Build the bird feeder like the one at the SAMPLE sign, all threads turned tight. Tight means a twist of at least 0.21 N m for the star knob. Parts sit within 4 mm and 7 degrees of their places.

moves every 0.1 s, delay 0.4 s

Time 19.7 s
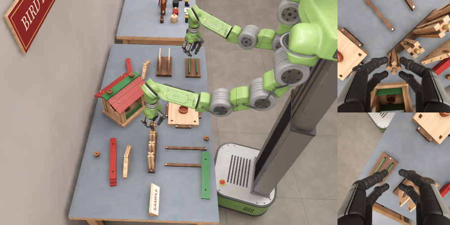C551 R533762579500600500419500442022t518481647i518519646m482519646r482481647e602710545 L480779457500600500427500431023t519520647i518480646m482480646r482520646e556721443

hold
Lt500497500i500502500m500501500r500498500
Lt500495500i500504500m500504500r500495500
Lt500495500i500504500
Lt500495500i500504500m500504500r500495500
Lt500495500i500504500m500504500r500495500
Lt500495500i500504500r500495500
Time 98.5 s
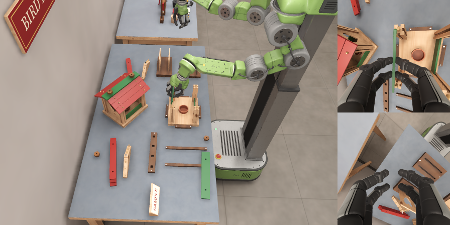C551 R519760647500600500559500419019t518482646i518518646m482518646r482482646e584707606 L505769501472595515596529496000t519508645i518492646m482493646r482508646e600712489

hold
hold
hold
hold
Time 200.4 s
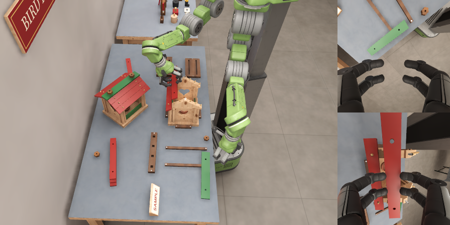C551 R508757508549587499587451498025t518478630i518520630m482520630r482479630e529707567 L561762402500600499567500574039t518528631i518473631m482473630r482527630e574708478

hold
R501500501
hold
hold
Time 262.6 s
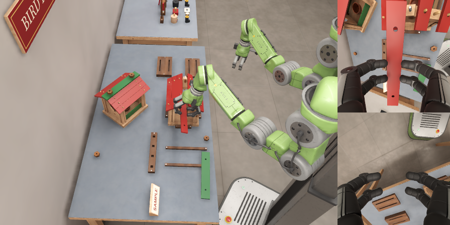C551 R601762551500600500456500410048t518468631i518532631m482532631r482468630e636716485 L517750456467594499594533500025t518521630i518480630m482480630r482521631e582706395

L524515550501501505500
L521521542501501504500
L514525528501501503500
L507526516
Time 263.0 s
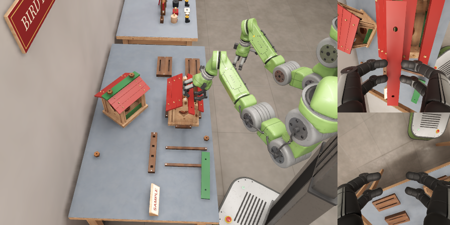C551 R601763552500600500456500410048t518468631i518532631m482532631r482468630e637716485 L527751483456590500590544498025t518521630i518480630m482480630r482521631e584702412

L501521506
L497513500501501500500
hold
L499501498
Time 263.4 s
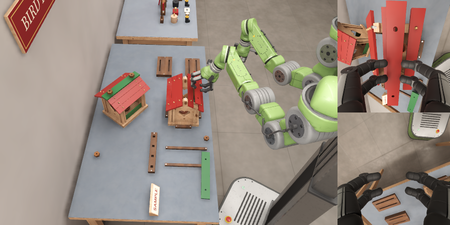C551 R601763552500600500456500410048t518468631i518532631m482532631r482468630e637716485 L537759502451587500587549497025t518521630i518480630m482480630r482521631e587698427

hold
hold
hold
hold
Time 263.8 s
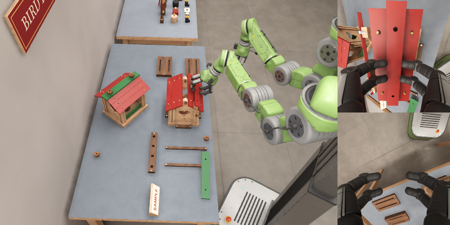C551 R601763551500600500456500410048t518468631i518532631m482532631r482468630e637716484 L536766504450587501587550497025t518521630i518480630m482480630r482521631e586699429

L500499497
L500498496
L500498496
hold
hold
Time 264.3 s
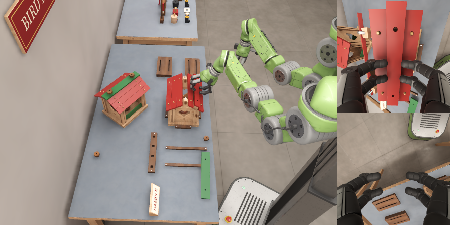C551 R601763552500600500456500410048t518468631i518532631m482532631r482468630e637716485 L536766504450587501587550497025t518521630i518480630m482480630r482521631e586699429

hold
hold
hold
hold
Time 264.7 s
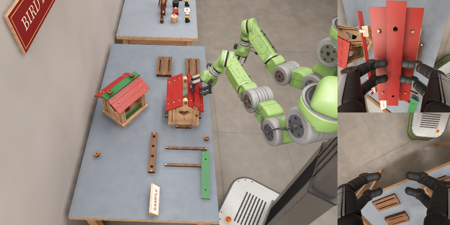C551 R601763552500600500456500410048t518468631i518532631m482532631r482468630e637716485 L536766504450587501587550497025t518521630i518480630m482480630r482521631e586700429

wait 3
L501500497
L501500496501499500500
L501500496
hold
L500500498
L499502499
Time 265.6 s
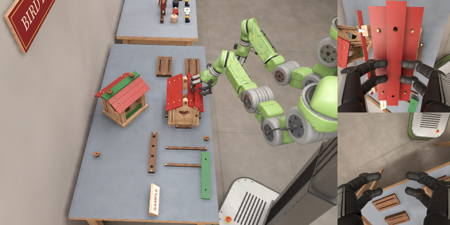C551 R601763552500600500456500410048t518468631i518532631m482532631r482468630e637716485 L536766503450587501587550497025t518521630i518480630m482480630r482521631e586700428

L499503499
L499502498
L498502498
L498502498
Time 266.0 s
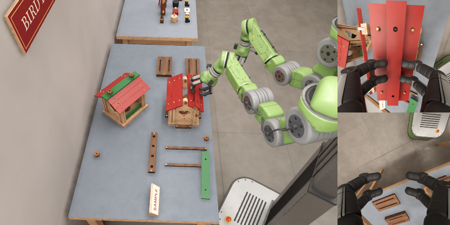C551 R601763551500600500456500410048t518468631i518532631m482532631r482468630e637716485 L536767503450587501587550498025t518521630i518480630m482480630r482521631e587700428

L499501498
hold
hold
Lt500496498i500506497m500508496r500490495
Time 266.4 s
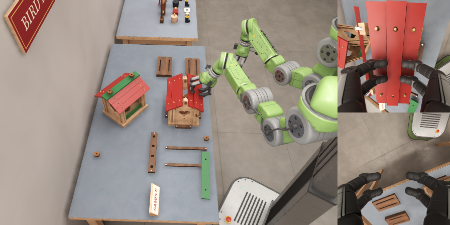C551 R601763552500600500456500410048t518468631i518532631m482532631r482468630e637716485 L535768503450587501587550498025t518521630i518480630m482480630r482521631e586701428

Lt500499499i500502499m500503499r500496498
Lt500501500i500499500m500499500r500501500
Lt500502500
Lt500503500i500497500m500497500r500503500
Lt500504500i500495500m500495500r500505500
Li500495500m500495500
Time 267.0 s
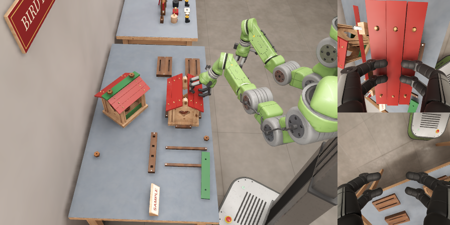C551 R601763552500600500456500410048t518468631i518532631m482532631r482468630e637716485 L535769503450587501587550498025t518521630i518480630m482480630r482521631e586701428

Lt500502501i500496500m500496500r500503500
hold
L501499499
L503494499
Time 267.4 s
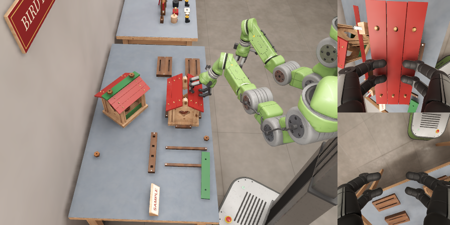C551 R601763551500600500456500410048t518468631i518532631m482532631r482468630e637716485 L535769503450587501587550498032t518525630i518477630m482477630r482524631e586701428

R500499497 L505487497
R497499493500499500500 L503478492501499499500e501500493
R493499486500497500500 L499471485500497498500e500501489
R485500474500494500500 L491470472500494498500e496500484
R478502462500491500500 L483473460500491497500
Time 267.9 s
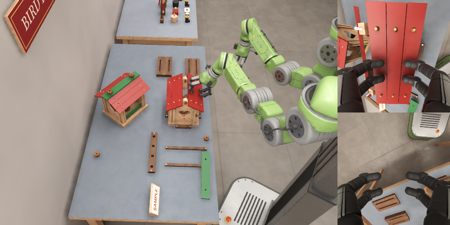C551 R601763552500600500456500410048t518468631i518532631m482532631r482468630e637716485 L535768503450587501587550498036t518526631i518474630m482474630r482526631e586700428

R473503452500487500500 L476480449500488495500
R471504445500484499500 L472487442500485494500
R470504442500482499500 L470493439501483493500
R471504441500480500500 L470497438501482493500
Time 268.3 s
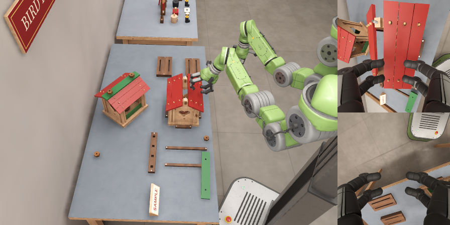C551 R597763546500600500460500408048t518468631i518532631m482532631r482468630e636716481 L535757497452588500588548502036t518526631i518474630m482474630r482526631e586701422

R473503441499478500500 L470499438501481493500
R474504441499477500500 L470499439502480493500
R475504441499475500500 L470499439503479493500
R476504440499474499500 L471499438504479493500
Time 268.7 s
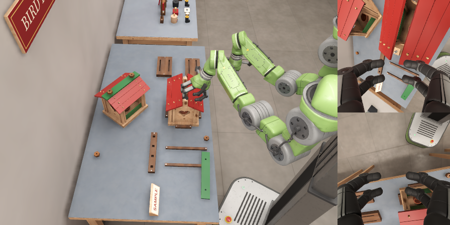C551 R584765523502600501482501402048t518468631i518532631m482532631r482468630e637719469 L523750473461592492589540521036t518526631i518474630m482474630r482526631e582702409

R477504439500474499500 L471499438504479493500
R477504439500474500500 L471499439504480494500e483498480
R479504438499474500500 L471499439505480494500e482499480
R480504438499474500500 L471499439505480495500
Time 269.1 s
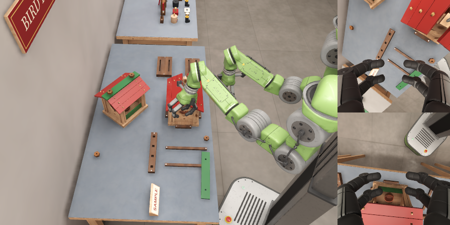C551 R572767498502600501518501402048t518468631i518532631m482532631r482468630e637720461 L510750447474596486583529548036t518526631i518474630m482474630r482526631e576701398

R481504438500473500500 L471498439505481496500
R483504438500474500500 L472499439505483497500
R484504437499475500500 L472498439505484497500
R485505437499476500500 L473498441505486498500
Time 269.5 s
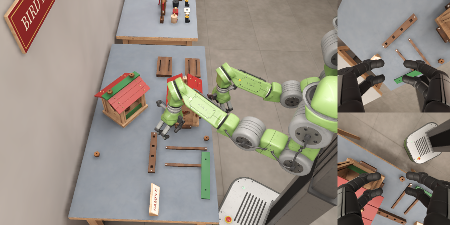C551 R562769471503600503554501416048t518468631i518532631m482532631r482468630e635721455 L497750420489599488566516573036t518526631i518474630m482474630r482526631e569700388

R485506437500477500500 L476498447504489499500
R487509438500479500500e487497488 L480499455503491499500e480497482
R489516442499481500500 L486498470501494500500
R491524447499483500500 L493498482500497501500
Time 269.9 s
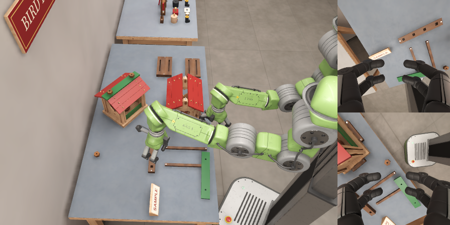C551 R554771444502600505582501443048t518468631i518532631m482532631r482468630e628720449 L484750394498600495545506589036t518526631i518474630m482474630r482526631e560697378

R494534458499487501500 L498498493
R497544469499489501500
R499547481499492501500
R500544491499495501500 L502499501500500500500
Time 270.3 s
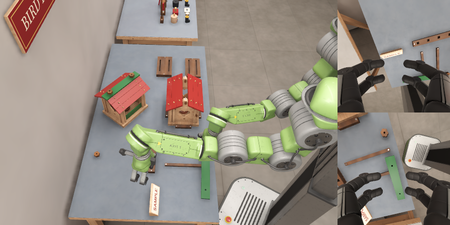C551 R547776417502600507596500472048t518468631i518532631m482532631r482468630e619719439 L474750374500600500532500595036t518526631i518474630m482474630r482526631e551694371

R500532498
R500519500
R500508501499500501500
hold
